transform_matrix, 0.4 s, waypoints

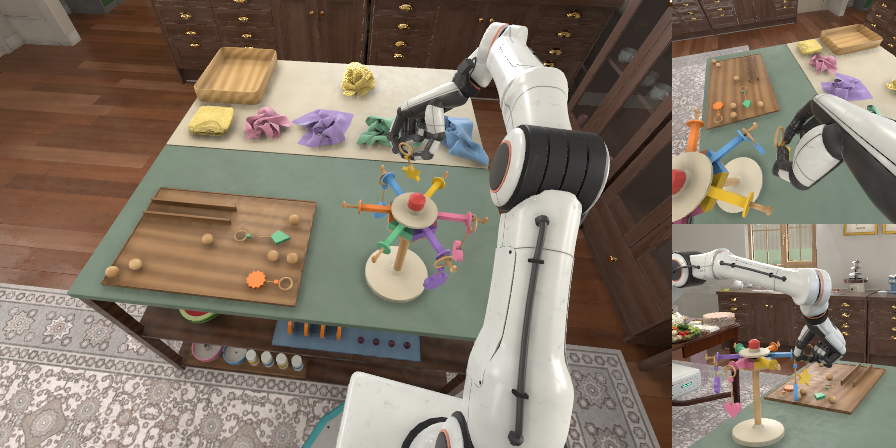R 666 156 1040, -55 3 -84, 43 86 -25, 0, tips 25 53 154, 26 81 157, 9 64 89, -14 61 79, -31 59 72. Base. Camera 15 177 1587, 60 15 -79, 25 -97 0
matrix: -0.716 0.434 -0.547 0.666 0.502 0.865 0.029 0.156 0.486 -0.254 -0.837 1.040; gripper: 0.000; thumb: 0.025 0.053 0.154; index: 0.026 0.081 0.157; middle: 0.009 0.064 0.089; ring: -0.014 0.061 0.079; little: -0.031 0.059 0.072
base: 0.000 0.000 0.000

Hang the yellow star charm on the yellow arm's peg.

matrix: -0.677 0.407 -0.614 0.665 0.324 0.913 0.248 0.071 0.661 -0.031 -0.750 1.037; thumb: 0.026 0.062 0.150; index: 0.028 0.072 0.151; middle: 0.009 0.063 0.089; ring: -0.015 0.062 0.079; little: -0.030 0.059 0.072
